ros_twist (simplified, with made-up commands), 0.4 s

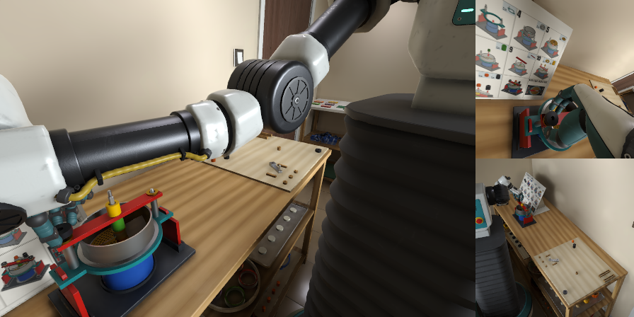R 564 -338 181, -1 0 -100, -33 -94 0, 31, tips 14 23 124, 24 68 125, 6 69 126, -10 42 56, -22 42 51. Base. Camera 535 42 425, -59 -69 -41, -76 65 2

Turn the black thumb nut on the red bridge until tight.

twist: {linear: {x: -0.001, y: -0.001, z: 0.002}, angular: {x: 0.01, y: 0.01, z: 1.61}}
gripper: {position: 0.036}
thumb: {thumb_x: 0.000, thumb_y: 0.004, thumb_z: 0.000}
index: {index_x: 0.000, index_y: 0.000, index_z: 0.000}
middle: {middle_x: 0.003, middle_y: -0.003, middle_z: 0.000}
ring: {ring_x: 0.000, ring_y: -0.003, ring_z: 0.011}
little: {little_x: 0.000, little_y: -0.003, little_z: 0.016}
cmd_vel: {linear: {x: 0.000, y: 0.000}, angular: {z: 0.000}}
